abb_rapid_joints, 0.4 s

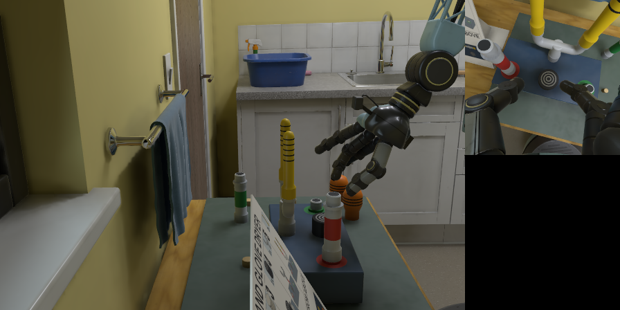R joints -31 23 -16 137 33 -17 79, 644 100 216, 61 -8 -79, -11 -99 2, 61, tips 0 -43 175, 30 124 157, 0 41 178, -30 123 159. Torso joints 524. Camera 1135 987 577, -25 -92 -29, -96 27 -3
MoveAbsJ [-30.6,22.9,-15.8,137.2,33.0,-17.1,79.0], vmax, fine, tool0;
g_MoveTo 60.7;
Set_thumb [0.0,-43.2,175.4];
Set_index [30.3,124.4,157.0];
Set_middle [0.0,40.8,178.0];
Set_ring [-30.3,122.8,158.8];
Set_torso [523.6];

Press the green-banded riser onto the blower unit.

MoveAbsJ [-18.3,24.9,-15.8,135.7,12.7,-10.9,92.9], vmax, fine, tool0;
g_MoveTo 61.3;
Set_thumb [0.0,-43.9,175.4];
Set_index [30.3,124.5,156.9];
Set_middle [0.0,41.1,178.0];
Set_ring [-30.3,125.3,156.3];
